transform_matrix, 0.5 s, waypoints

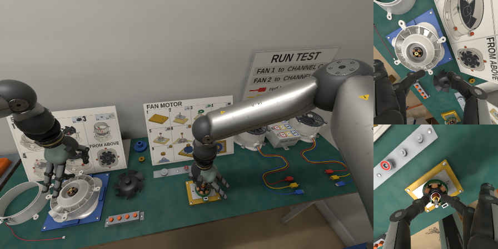R 430 -66 62, -1 -5 -100, -35 -94 6, 24, tips 0 -22 145, 23 92 138, 0 20 147, -23 92 138. L 446 399 159, 0 0 -100, 94 -34 0, 43, tips 0 32 145, 23 -101 130, 0 -29 147, -23 -101 130. Base. Camera 138 2 656, 74 0 -68, 0 -100 0
right matrix: 0.938 -0.346 -0.014 0.430 -0.346 -0.937 -0.054 -0.066 0.005 0.055 -0.998 0.062; gripper: 0.024; thumb: 0.000 -0.022 0.145; index: 0.023 0.092 0.138; middle: 0.000 0.020 0.147; ring: -0.023 0.092 0.138
left matrix: 0.343 0.939 0.004 0.446 0.939 -0.343 -0.003 0.399 -0.001 0.005 -1.000 0.159; gripper: 0.043; thumb: 0.000 0.032 0.145; index: 0.023 -0.101 0.130; middle: 0.000 -0.029 0.147; ring: -0.023 -0.101 0.130
base: 0.000 0.000 0.000

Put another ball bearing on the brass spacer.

right matrix: 0.938 -0.346 -0.014 0.432 -0.346 -0.937 -0.054 -0.065 0.005 0.055 -0.998 0.093; gripper: 0.027; thumb: 0.000 -0.024 0.145; index: 0.023 0.101 0.131; middle: 0.000 0.021 0.147; ring: -0.023 0.101 0.130
left index: 0.023 -0.103 0.130; ring: -0.023 -0.103 0.130
